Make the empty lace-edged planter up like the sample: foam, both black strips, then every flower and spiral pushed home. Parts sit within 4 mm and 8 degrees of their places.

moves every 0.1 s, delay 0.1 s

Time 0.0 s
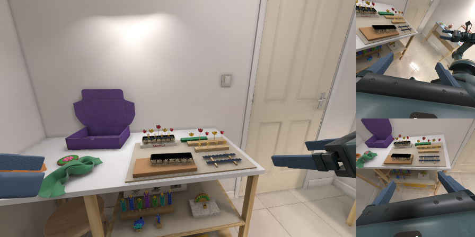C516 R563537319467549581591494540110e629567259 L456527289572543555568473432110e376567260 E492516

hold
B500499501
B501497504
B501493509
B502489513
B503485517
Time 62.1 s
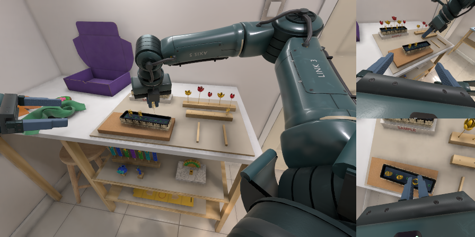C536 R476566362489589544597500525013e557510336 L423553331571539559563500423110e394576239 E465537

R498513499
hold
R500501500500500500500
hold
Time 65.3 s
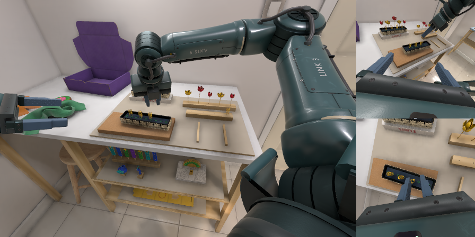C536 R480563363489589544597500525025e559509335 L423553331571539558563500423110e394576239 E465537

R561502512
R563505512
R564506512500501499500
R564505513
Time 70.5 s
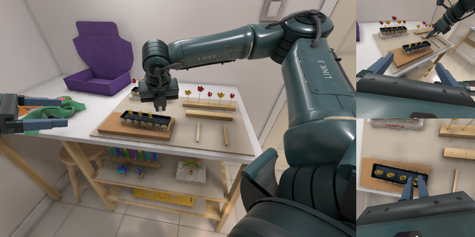C536 R484568359493589544599499516013e563510335 L423553330571539559564500423110e393576239 E465537

hold
hold
hold
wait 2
R500503501
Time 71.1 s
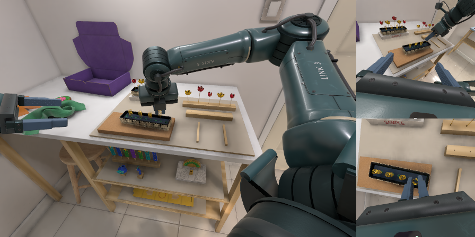C536 R484571359493589544599500516013e562511335 L422553330571539558563500423110e393576239 E465537

R500506501
R500507501
R500506500
R500507500
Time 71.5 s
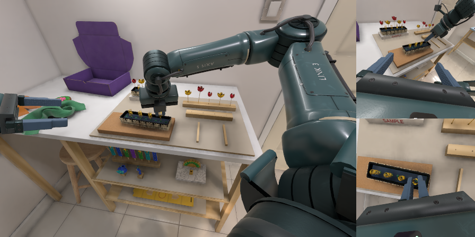C536 R484573359493589544599500516013e562512336 L422553330571539558563500423110e393576239 E465537

R500508500
R500508499
R500507499
R500505500
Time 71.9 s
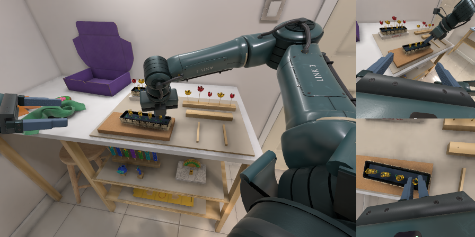C536 R484576359493589544599500516013e562513336 L422553330571539558563500423110e393576239 E465537

hold
R500501500
R500500500
hold
hold
R500500500500500500520
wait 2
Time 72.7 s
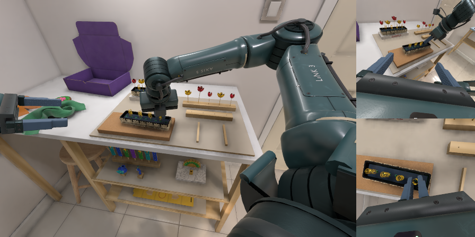C536 R484576359493589545599500516015e561514336 L422553330571539558563500423110e393576239 E465537

hold
hold
hold
R500495500
R500486500
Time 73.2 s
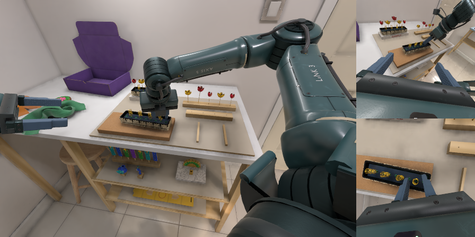C536 R484576359493589545599500516033e561514336 L422553330571539558563500423110e393576239 E465537

R504477502501499500500
R512471505501497500500e518492492
R527475510500493500500e535501489
R543486515500487500500e554517484
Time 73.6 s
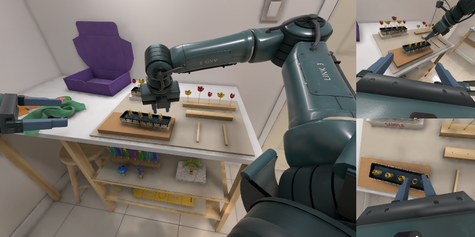C536 R485569360492589545598500518033e565511334 L422553330571539558563500423110e393576239 E465537

R553496521501484501500e562531479
R555499525502483501500
R553499529502483500500
R550499535501482500500
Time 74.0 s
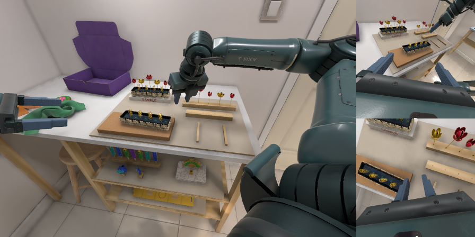C536 R507564368481588543592501539033e589522326 L422553330571539558563500423110e393576239 E465537

R545499542501482500500
R540499547502482501500
R535502547502483501500
R531505544501484500500
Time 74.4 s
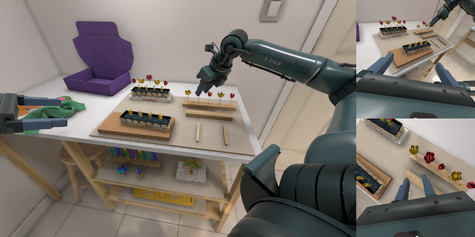C536 R526563385469587538579501561033e600533319 L422553330571539559563500423110e393576239 E465537

R522513533501488500500
R512523519501494500500
R506527508
R502523502
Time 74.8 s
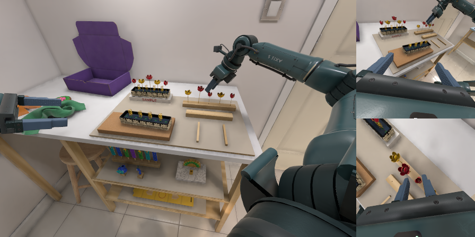C536 R536569399463587533568501574033e599534320 L422553330571539559564500423110e393576239 E465537

R500515500
hold
hold
R500500500
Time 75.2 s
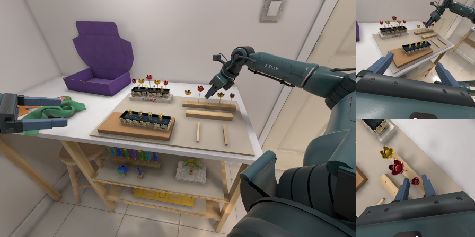C536 R537576399463587534568500574033e599535319 L422553330571539558563500423110e393576239 E465537

hold
hold
R500500500500499500497
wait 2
R500500500500500500497
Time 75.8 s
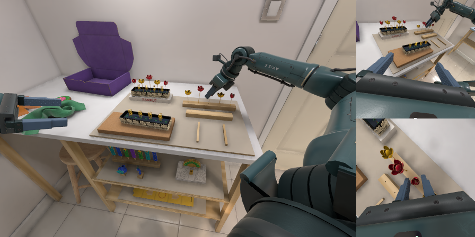C536 R537576399463587533567500574030e599535319 L422553330571539558563500423110e393576239 E465537

hold
R500500500500500500497
hold
R500500500500500500497
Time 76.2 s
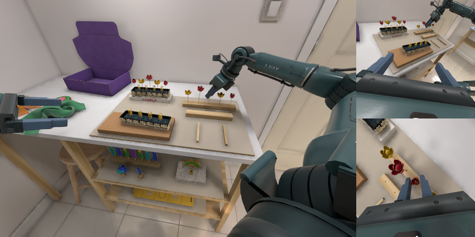C536 R537576399463587533567500574024e599535319 L422553330571539558563500423110e393576239 E465537

hold
R500500500500500500497
hold
R500500500500500500497
R500495500
R500487500
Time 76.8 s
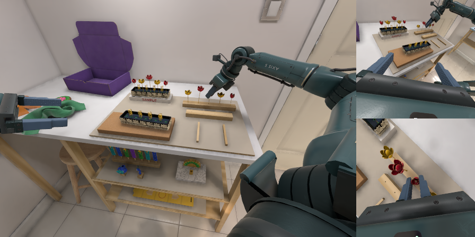C536 R537576399463587533567500574019e599535319 L422553330571539558563500423110e393576239 E465537

R499478499e498493501
R498472498e497490502
R493471494
R486475487500501500500
